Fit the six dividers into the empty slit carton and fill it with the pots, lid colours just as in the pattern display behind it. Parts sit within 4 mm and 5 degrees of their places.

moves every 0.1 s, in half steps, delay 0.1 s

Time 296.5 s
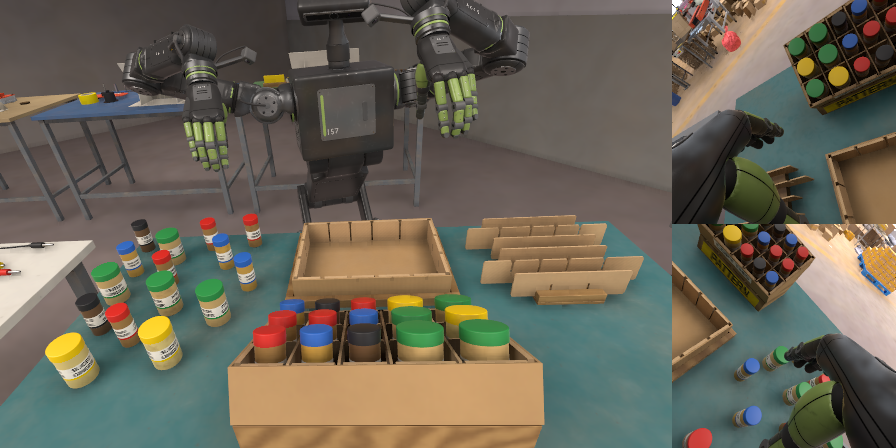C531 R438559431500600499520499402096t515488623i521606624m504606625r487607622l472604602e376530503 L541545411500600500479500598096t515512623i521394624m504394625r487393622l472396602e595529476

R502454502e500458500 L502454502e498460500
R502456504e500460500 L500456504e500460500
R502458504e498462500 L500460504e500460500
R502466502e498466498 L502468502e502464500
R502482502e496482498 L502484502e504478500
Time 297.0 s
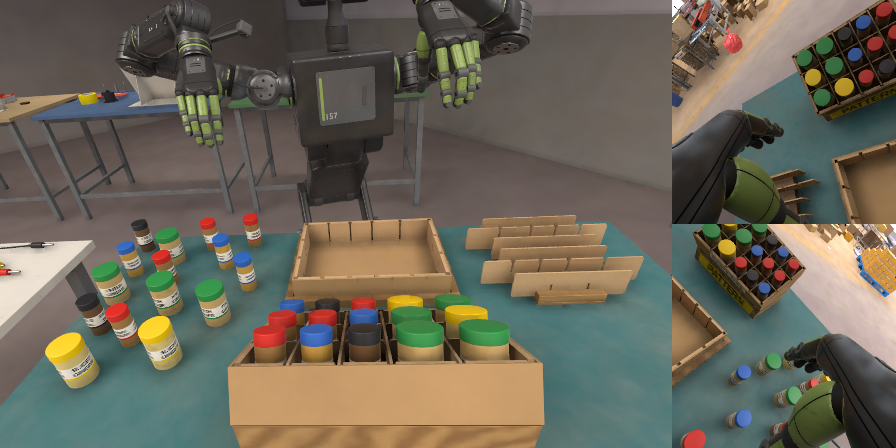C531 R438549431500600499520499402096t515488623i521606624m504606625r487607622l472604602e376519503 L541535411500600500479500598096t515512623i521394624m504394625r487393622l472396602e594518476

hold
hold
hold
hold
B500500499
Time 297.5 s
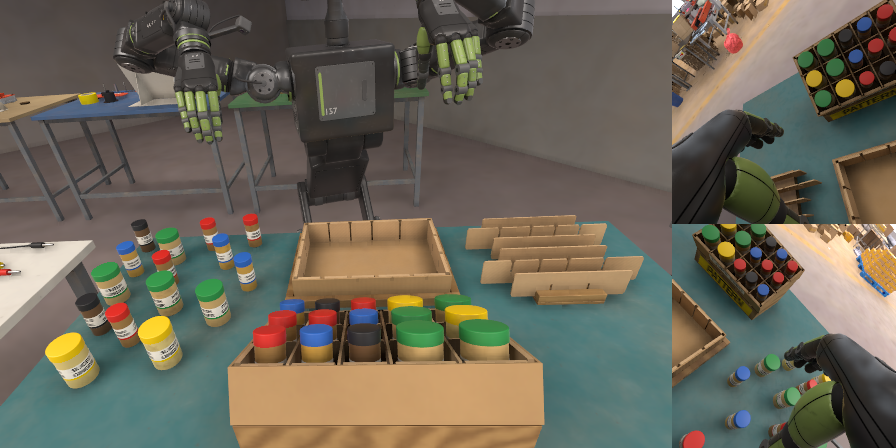C531 R438549431501600499520499402096t515488623i521606624m504606625r487607622l472604602e376518503 L541535411500600500479500598096t515512623i521394624m504394625r487393622l472396602e595517476

B503500491
B508501475
B513501457
R502500498 B517501445
B519501440
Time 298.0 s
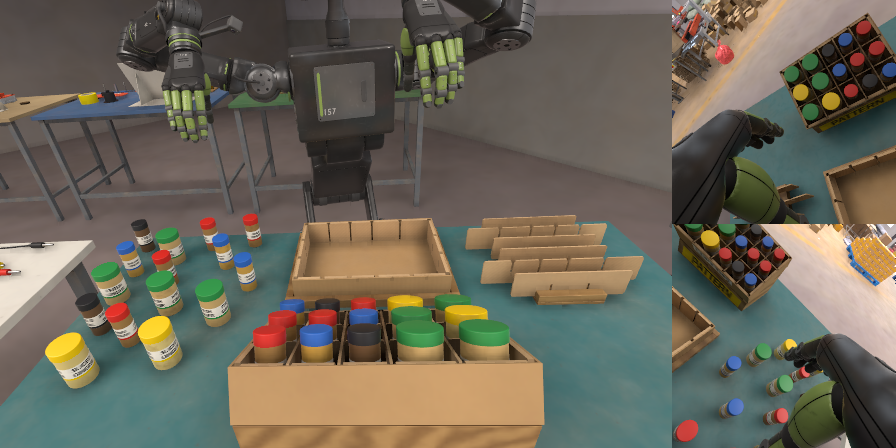C531 R428549435500600499509499400096t515488623i521606624m504606625r487607622l472604602e374518513 L528535403500600499491501600096t515512623i521394624m504394625r487393622l472396602e588517461

L502498500 B518501443
B515500454
B509500471
hold
hold
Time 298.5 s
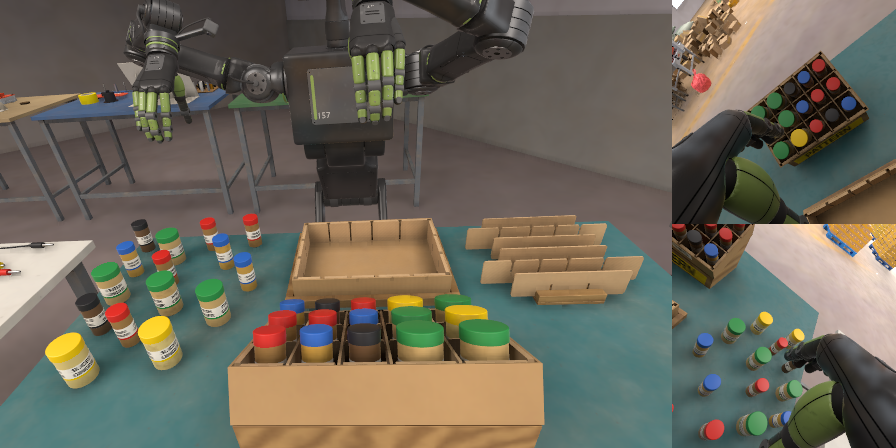C531 R415549439501600499495499400096t515488623i521606624m504606625r487607622l472604602e373519525 L510535394501600500505500600096t515512623i521394624m504394625r487393622l472396602e578516443

hold
hold
hold
hold
hold
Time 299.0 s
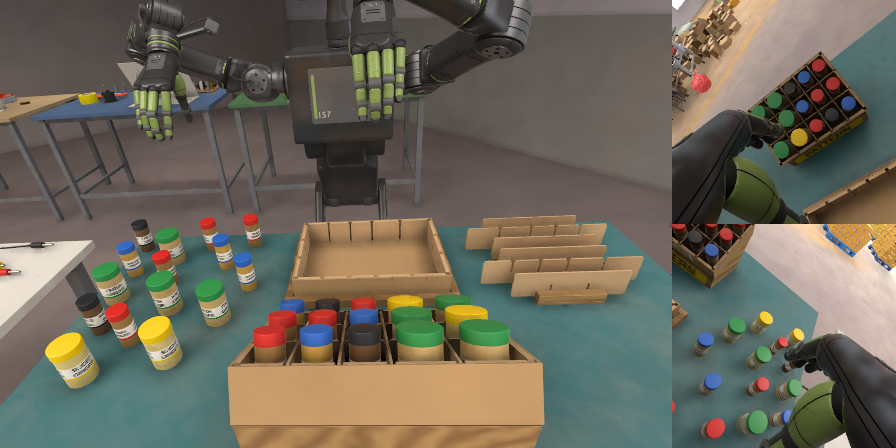C531 R416549439500600499495499400096t515488623i521606624m504606625r487607622l472604602e373518524 L510535394500600500505500600096t515512623i521394624m504394625r487393622l472396602e578517443

hold
hold
E512500
E536500
E560500
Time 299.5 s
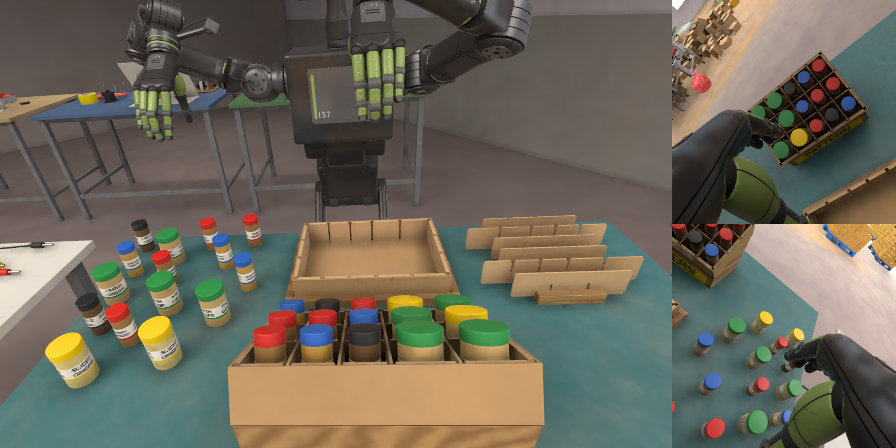C531 R416549439500600499495499400096t515488623i521606624m504606625r487607622l472604602e373518524 L510535394500600500505500600096t515512623i521394624m504394625r487393622l472396602e578517443

E568500
E554500
hold
L502498502
hold
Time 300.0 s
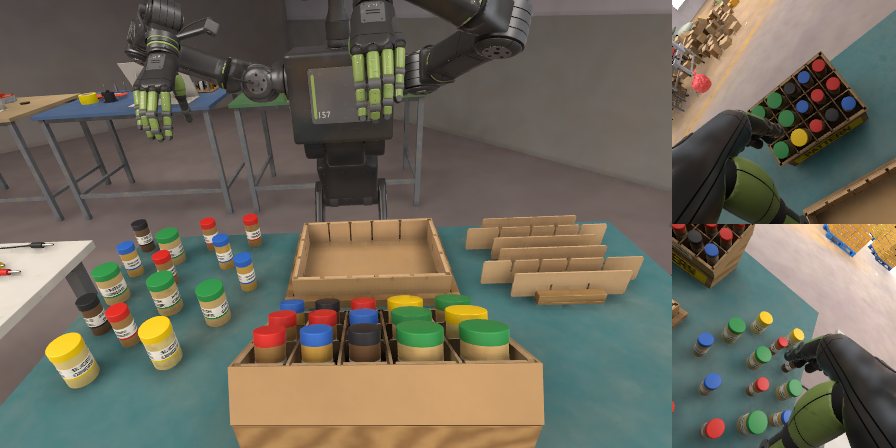C531 R416549439500600499495499400096t515488623i521606624m504606625r487607622l472604602e373518524 L510535394500600500505500600096t515512623i521394624m504394625r487393622l472396602e578517443

hold
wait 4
Li501500500r500513502l500503502
Li502500500m501500500r500546492l502524507
Li502500500m502500500r502561468l506556494
Lr503549450l507561465
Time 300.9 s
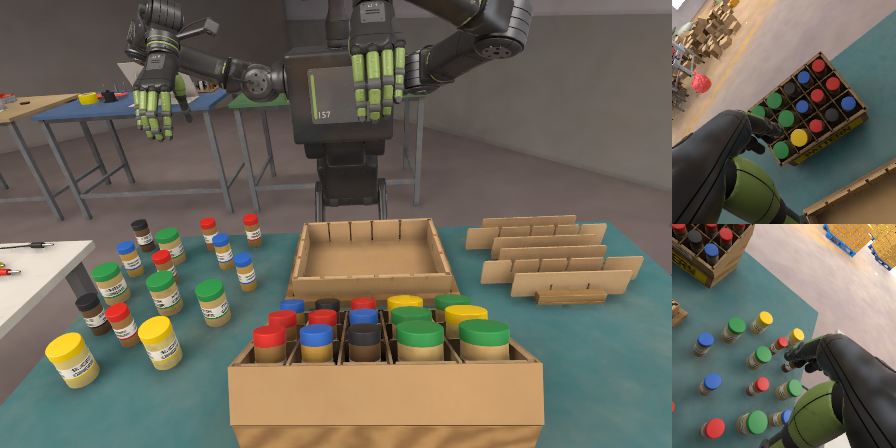C531 R416549439500600499495499400096t515488623i521606624m504606625r487607622l472604602e373518524 L510535394500600500505500600096t515512623i522395624m505394625r487426620l473411608e578517443

Lr502521455l504538454
Lr501504476l501509465
Ll500499488
Lr500499497l500499496
Ll501500498
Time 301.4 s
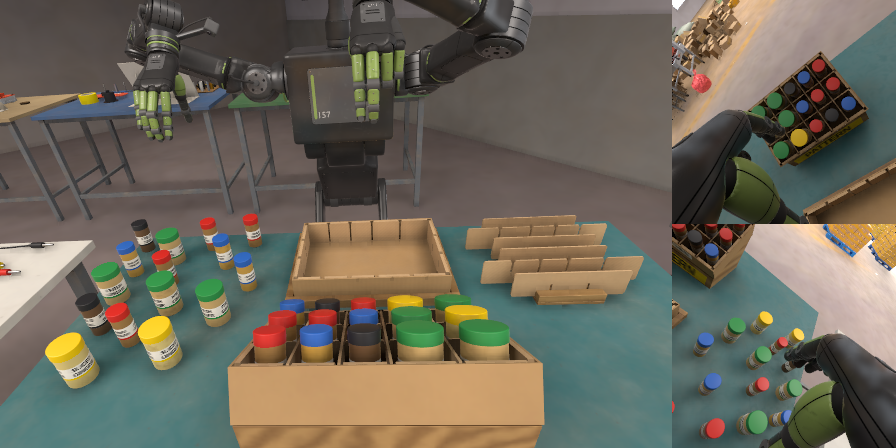C531 R416549439500600499495499400096t515488623i521606624m504606625r487607622l472604602e373518524 L510535394500600500505500600096t515512623i523394624m506394625r490460567l478461562e578517443

Ri501500500r500487501l500497502 Lr500500499
Ri502500500m501500500r500460494l502476507
Ri502500500m502500500r502439468l506444494
Rm502500500r503450451l507439465 Ll500499499
Rr502476453l504463454
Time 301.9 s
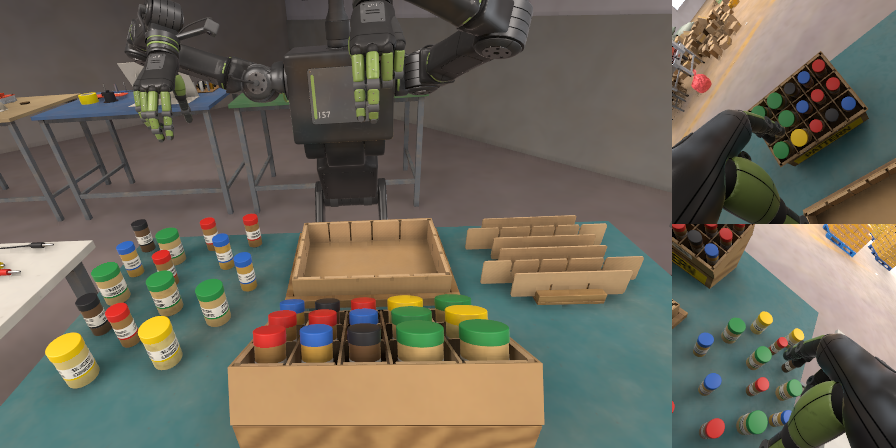C531 R416549439500600499495499400096t515488623i523606624m506606625r490541583l478540584e373518524 L510535394500600500505500600096t515512623i523394624m506394625r490460566l479461560e578517443

Rr501496474l501491465
Rr500500491l500500488
Rt500502501i501497501m500498500r500500498l501501495 Lt500498501i501503501m500502500
Rt500512501i500485501m500488500 L522496502t500488501i501515501m500512500
Rt500511501 L550494499t500489501
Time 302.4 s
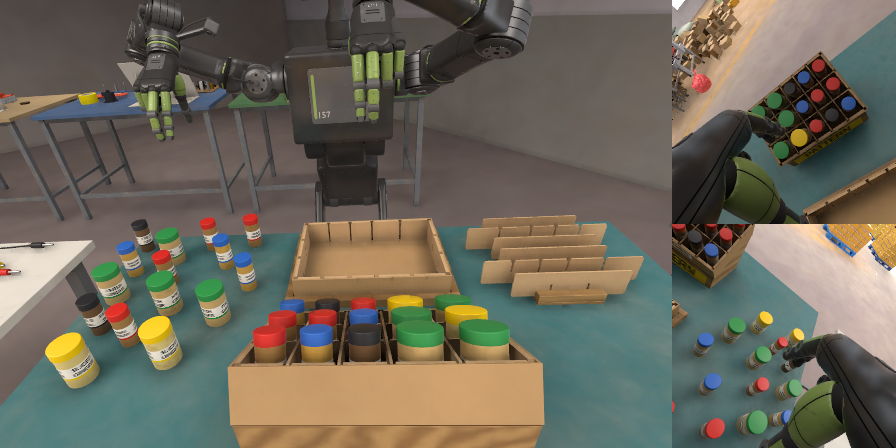C531 R415549439500600499495499400087t515495624i523595626m506599625r490540566l479539560e373518524 L513534394500600500505500600087t515505624i524405626m506401625r490460566l479461559e579517443

Rt500513501i500489500m500488500 L586494499t500487501i500511500m500512500
Rt500512500i500490500m500488500 L612496496t500488500i500510500m500512500
Rt500512500i500489500m500488500 L626498496t500488500i500512500m500512500
Rt500511500i500489500m500488500 L630498496t500489500i500511500m500512500e585520545
Rt500502500i500501500m500499500 L630498494t500489500i500512500m500512500e579520549
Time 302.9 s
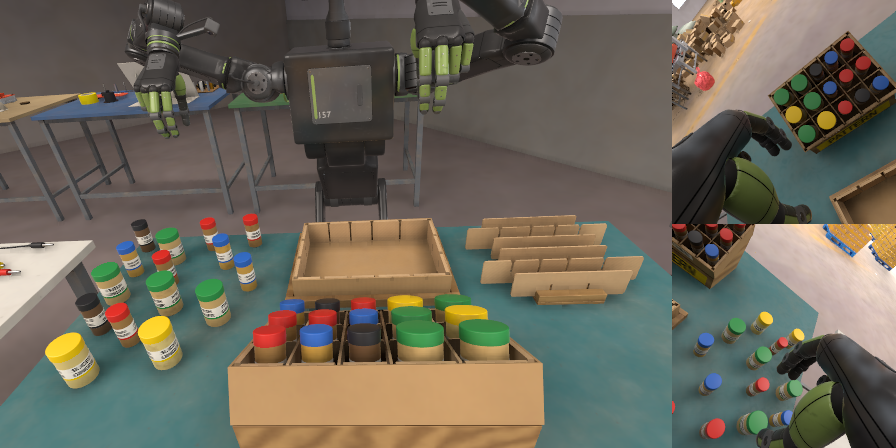C531 R416549439500600499495499400055t515511625i523580626m506582625r490540566l479539560e373518524 L540534392500600500504500600055t515489625i524420626m506418625r490460566l479461559e600522451

Rt501514499i500495500m500494499r500500498l500500498 L630496494t500490500i500512500m500512500e571522549
Rt500503500i500497500m500495500r500500499l500500499 L630498496t500491500i500513500m500512500e563524549
Rt500503500m500495500 L632498496500502500500t500490500i500506500m500512500e557522549
Rt500510498i500494499m500494499 L632502494t500490500i500506500m500505500e549522547
Rt499500500i500499500m500499500r500500501l500500501 L630506494t500491500i500504500m500505500
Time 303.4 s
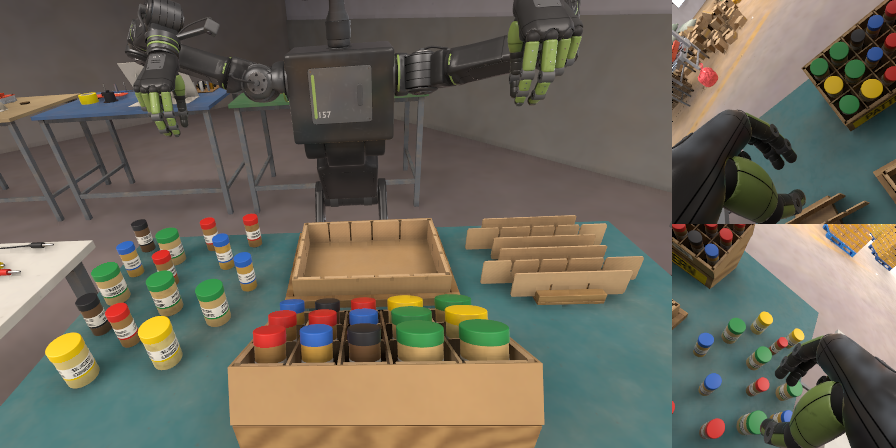C531 R416549439500600499495499400041t515519624i523575625m506576625r490540565l479539559e373518524 L576534390500600500506500600024t515474625i524435626m506435626r490460566l479461559e616528464

Ri500501500m500501500 L620530496t500494498i499507498m500504498r500500499
L606556496t500499500i500502500m500502500r500500499
Rt500497500 L576588497t500492498i499504499m500504499
L544612497t502481494i499508497m500508497r500500497l500500498
L520624500t500500501i500499500m501500500r500500501l500501500e527540542
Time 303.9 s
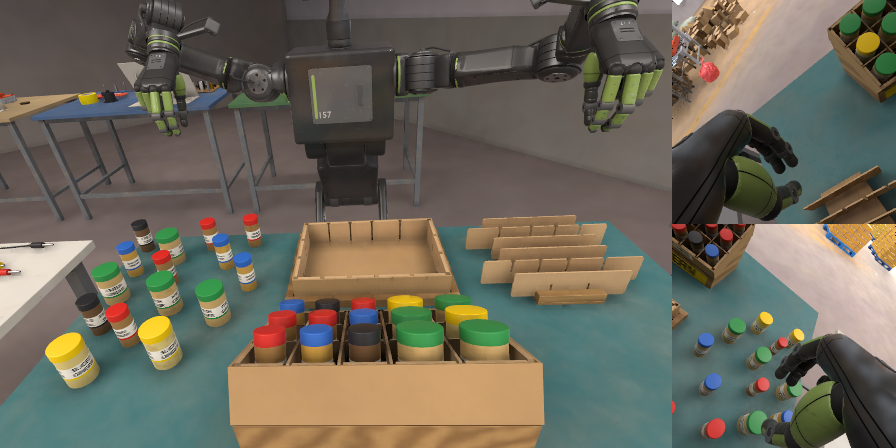C531 R416549439500600499495499400044t515517624i523576626m506577625r490540566l478539560e373518524 L600557389500600500506500600000t516457621i523445623m506443623r490460564l478461558e626539476

L506626502l500500501e523536540
L498628502m500495502r500500502e517532534
L496630502500498502500t499504501e512526526
L498626502e506526518
L500620502
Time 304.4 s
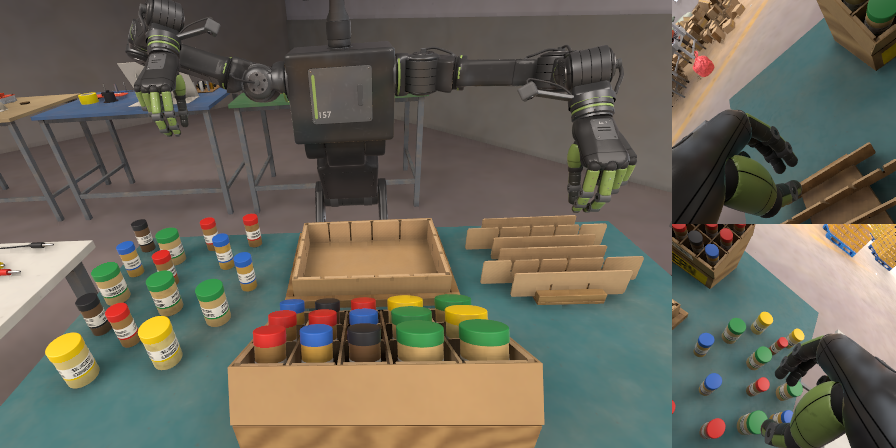C531 R416549439500600499495499400044t515517624i523576626m506577625r490540566l478539560e373518524 L601588389500600500505500600013t515467625i524439625m506439625r490460566l478461560e630547483

L500602502
L500578502
L500544500
L498516502
hold
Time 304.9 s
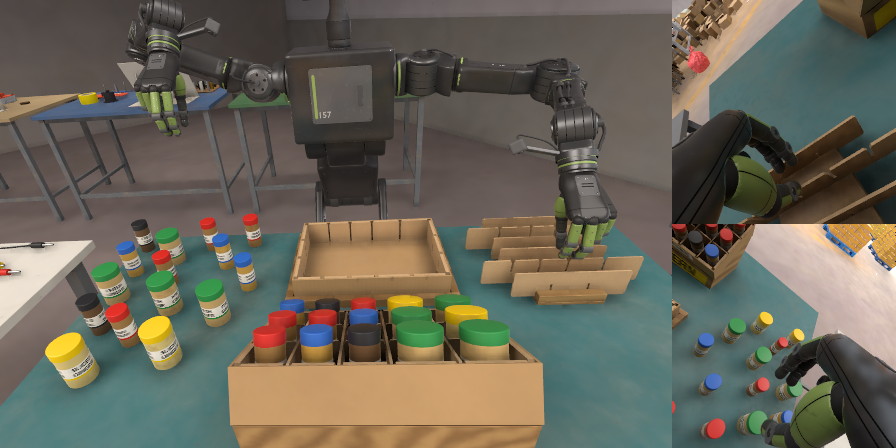C531 R416549439500600499495499400044t515517624i523576626m506577625r490540566l478539560e373518524 L601606389500600500505500600013t515467625i524439625m506438625r490460566l478461560e630551484

L500496502
hold
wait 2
R498498502 L500494500
hold
hold
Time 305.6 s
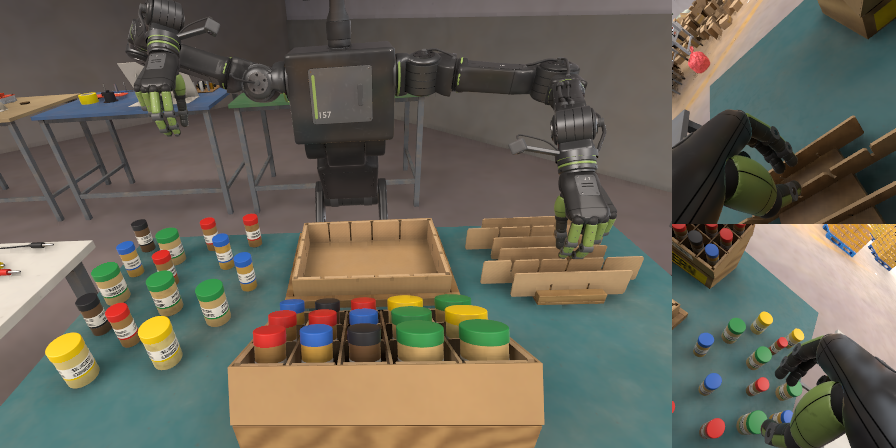C531 R416549439500600499495499400044t515517624i523576626m506577625r490540566l478539560e373518525 L601606389500600500505500600013t515467625i524439625m506438625r490460566l478461560e630551484

R500498502
hold
L500502504
L498510512
L498518518
L500520512
L500520504
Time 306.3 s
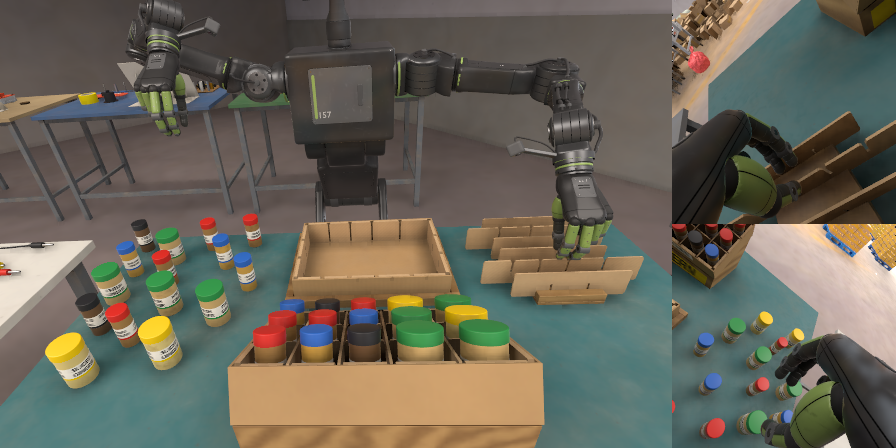C531 R416549439500600499495499400044t515517624i523576626m506577625r490540566l478539560e373518525 L601609391500600500505500600013t515467625i524439625m506438625r490460566l478461560e631552486

L500524500
L500528502
L500524502
L500516502
hold
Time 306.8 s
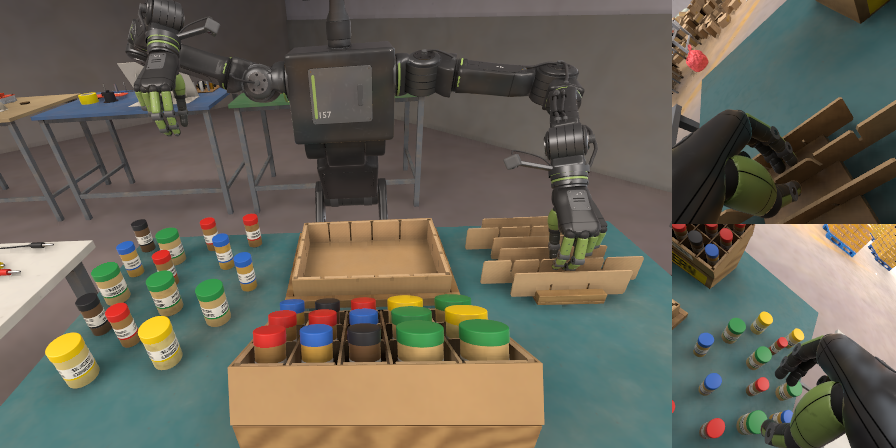C531 R416549439500600499495499400044t515517624i523576626m506577625r490540566l478539560e373518525 L601615391500600500505500600013t515467625i524439625m506438625r490460566l478461560e630553485

hold
hold
Lt500493499i500504500m500504500
hold
Lt500494500i500505500m500504500
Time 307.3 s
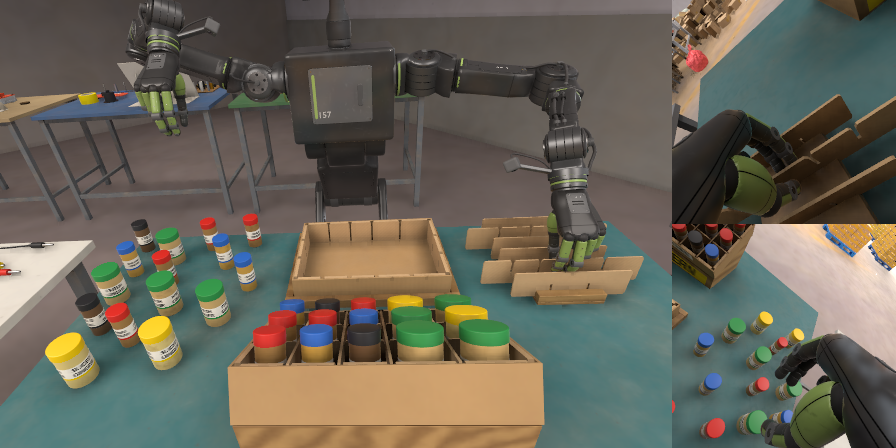C531 R416549439500600499495499400044t515517624i523576626m506577625r490540566l478539560e373518525 L601616391500600500505500600006t515463624i524442625m506441625r490460566l478461560e630553485

Lt500496500i500505500m500504500
Lt500497500i500505500m500504500
Lt500501500i500501500m500504500
L500500500m500505500
Lt501495498i499503499m500501499
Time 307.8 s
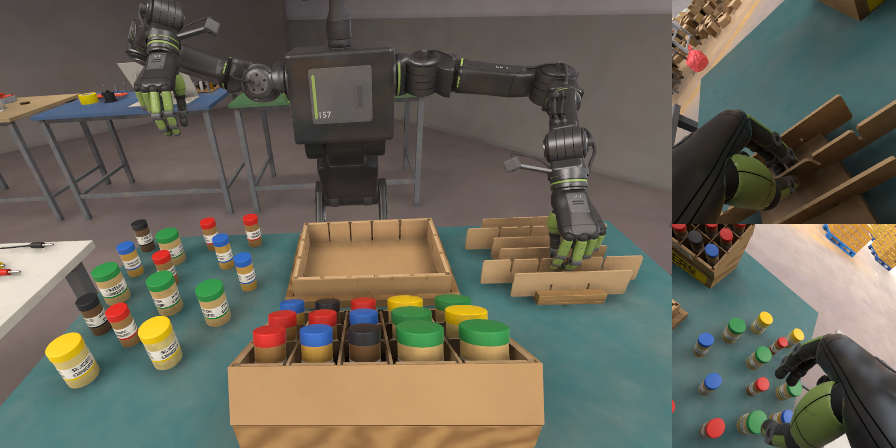C531 R416549439500600499495499400044t515517624i523576626m506577625r490540566l478539560e373518525 L601616391500600500505500600001t515462625i524445626m506446626r490460566l478461560e630553485

Lt501488497i499505499m500501499r500499498l501500498
Lt501486496i499506498m500502498r500500497
L498488502t501489497r500500497l501500497
L498458502m500504498r500500497
L496430502r500500497l501500497
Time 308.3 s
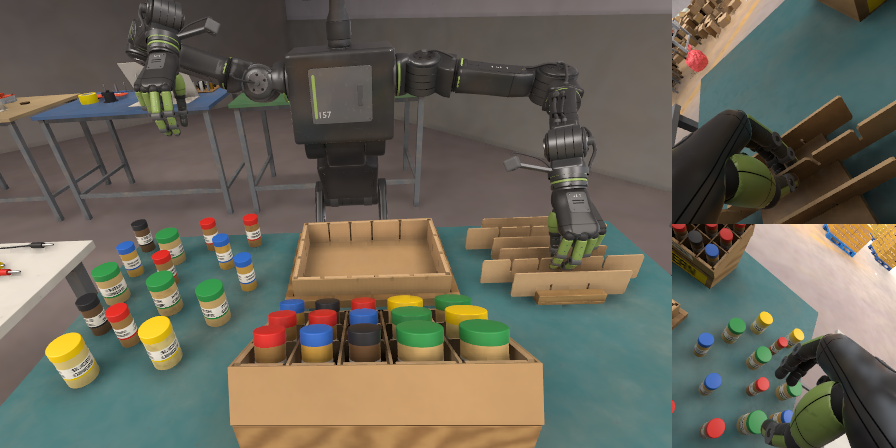C531 R416549439500600499495499400044t515517624i523576626m506577625r490540566l478539560e373518525 L601612391500600500505500600000t515459624i524446626m506445625r490460563l479461557e631553485

L484424504r500500497
L462434507
L424454509r500500497l500500498
L394476512e485492462
L376490514e475498446
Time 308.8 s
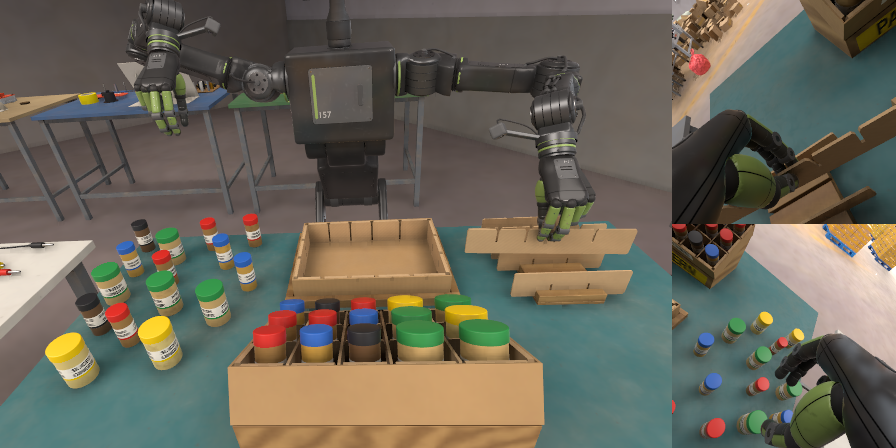C531 R416549439500600499495499400044t515517624i523576626m506577625r490540566l478539560e373518525 L586598393500600500505500600000t515459624i524446626m507445625r490460559l479460554e629550482

L370494516r500499498l500499498
L370498518
L370500518
L370500518r499499499l500499499
L370498518e431504419
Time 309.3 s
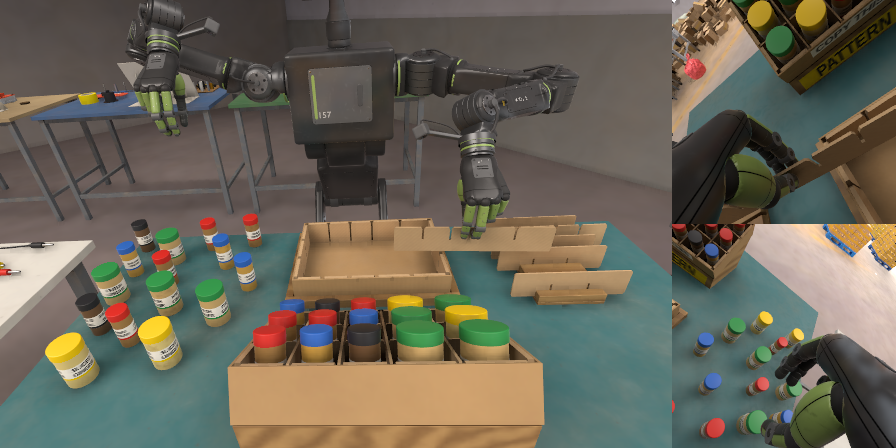C531 R416549439500600499495499400044t515517624i523576626m506577625r490540566l478539560e373518525 L550598397500600500505500600000t515459624i524446626m507445625r490459557l479459552e617553463

L370498516e419504419
L372498516r500498499e407504422
L374502518e403506430
L386506518
L414510511500500500500
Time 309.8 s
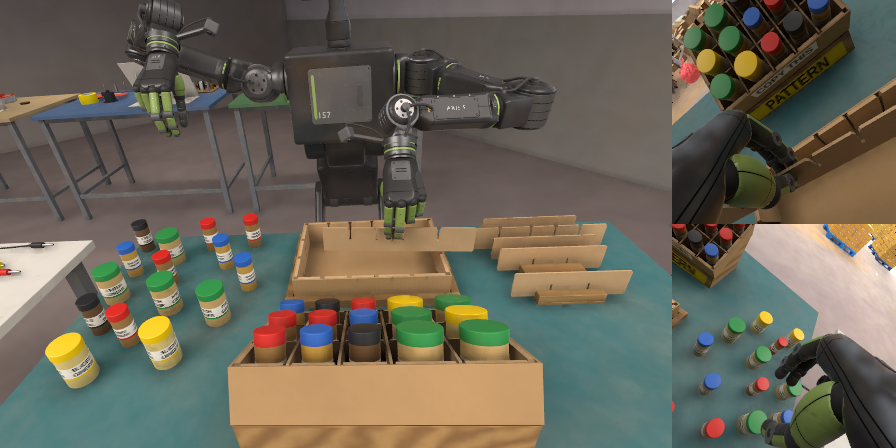C531 R415549439500600499495499400044t515517624i523576626m506577625r490540566l478539560e373518525 L516599401500600500505500600000t515459624i524446626m507445625r490457556l478459551e593554444

L444514509
L476508506
L496502502
hold
L502498502
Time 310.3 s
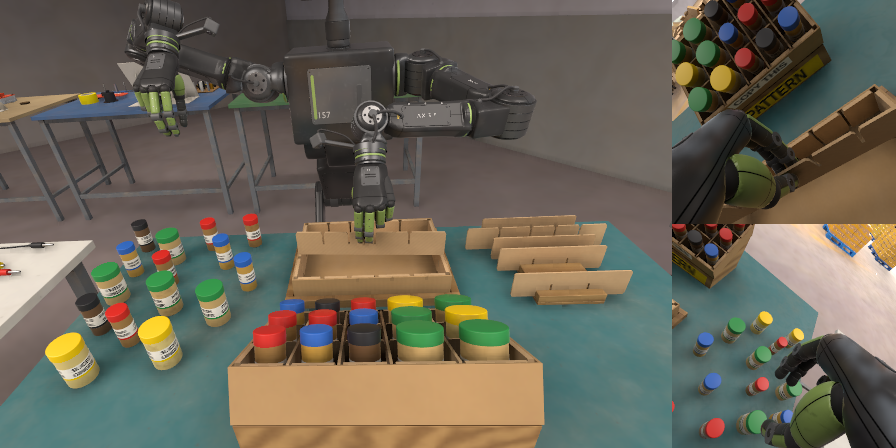C531 R416549439500600499495499400044t515517624i523576626m506577625r490540566l478539560e373518525 L509601402500600500505500600000t515459624i524446626m507445625r490457556l478459551e586556441

hold
hold
hold
L504498504
hold
hold
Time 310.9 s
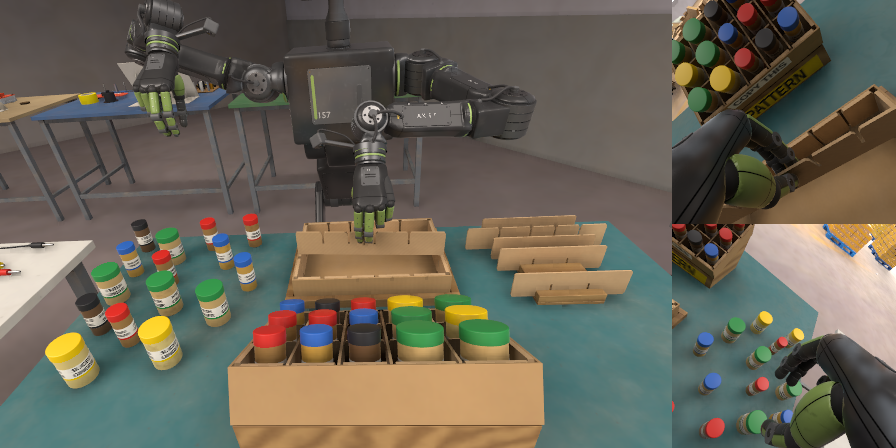C531 R416549439500600499495499400044t515517624i523576626m506577625r490540566l478539560e373518525 L509601403500600500505500600000t515459624i524446626m507445625r490457556l478459551e586556441

hold
L502494506498494498500
L502488512496490496500
L502490510496492498500
L502494504
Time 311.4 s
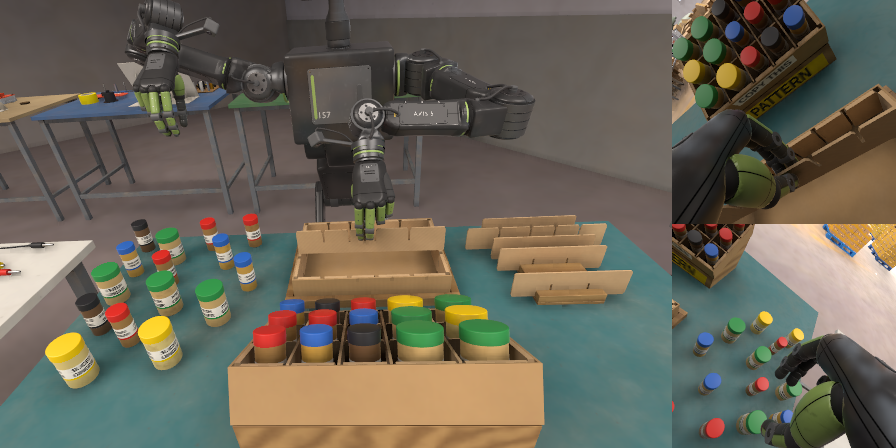C531 R415549439500600499495499400044t515517624i523576626m506577625r490540566l478539560e373518525 L509599404501600498500502600000t515459624i524446626m507445625r490457556l478459551e585556440

hold
hold
L500500502500500498500
L498502504
L498506504500500498500
L500510502500500498500
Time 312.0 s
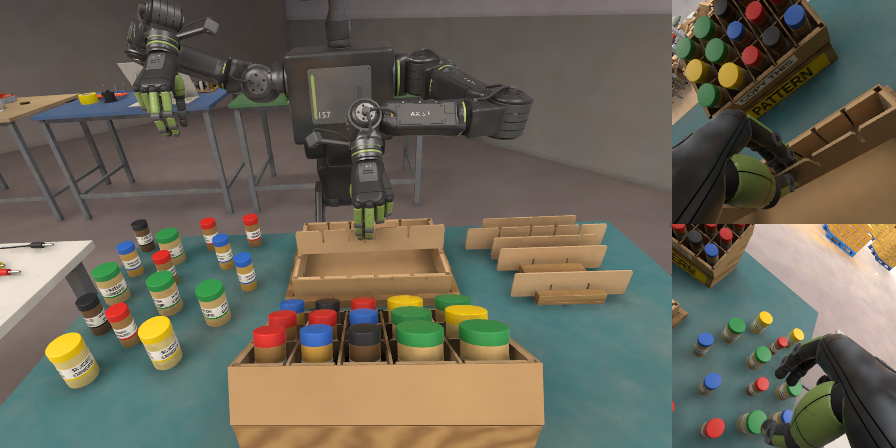C531 R415549439500600499495499400044t515517624i523576626m506577625r490540566l478539560e373518525 L508601404503600498500502600000t515459624i524446626m507445625r490457556l478459551e584556440

L502510502
L502510502
L500508502
L498506502
L500504502498500502500
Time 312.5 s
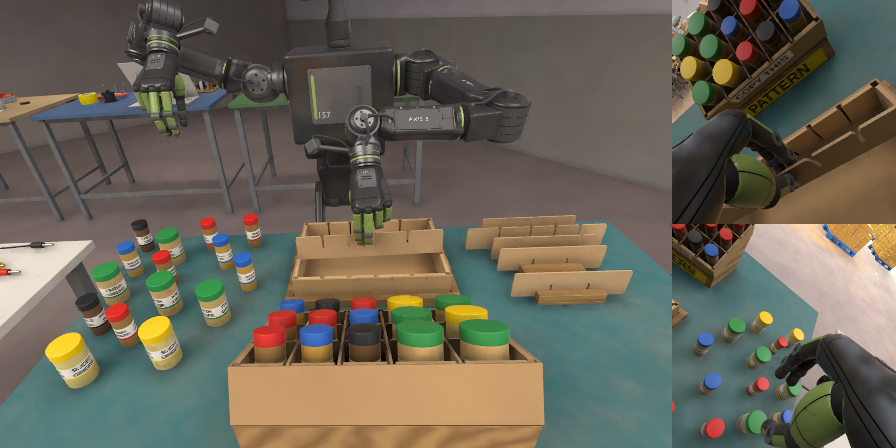C531 R416549439500600499495499400044t515517624i523576626m506577625r490540566l478539560e373518525 L508603404503600498500502600000t515459624i524446626m507445625r490457556l478459551e583557440

L502506502498500504500
L506508502500500504500
L506508502500500504500
L504504502
L502500502500500502500
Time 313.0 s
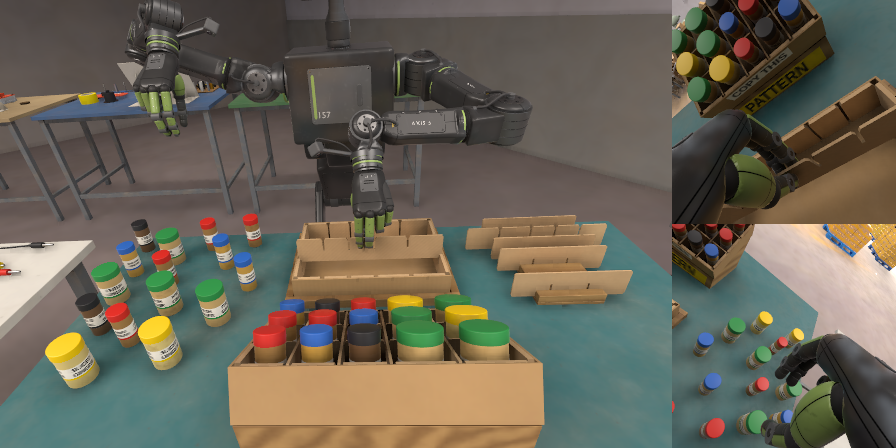C531 R416549439500600499495499400044t515517624i523576626m506577625r490540566l478539560e373518525 L508605404500600497500503600000t515459624i524446626m507445625r490457556l478459551e585559441

hold
hold
L502502502t503484494i498509497m499508496r500500501
L502510502t504478491i497512495m499511494
L502520502e498502500
L502528502t503477490i496512494
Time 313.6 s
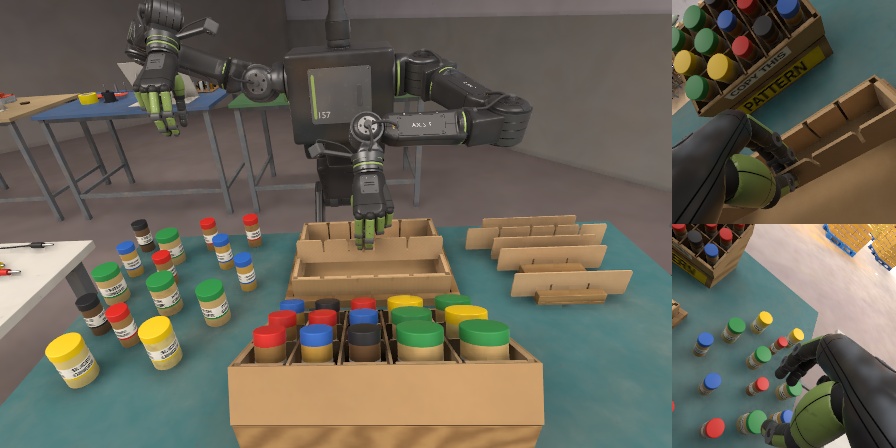C531 R416549439500600499495499400044t515517624i523576626m506577625r490540566l478539560e373518525 L508608404500600498500502600000t516459624i524447626m507446625r490457556l478459551e585560441

L502532502i496512495r500500499
L500534502
L502528502
L502518500
L502508502
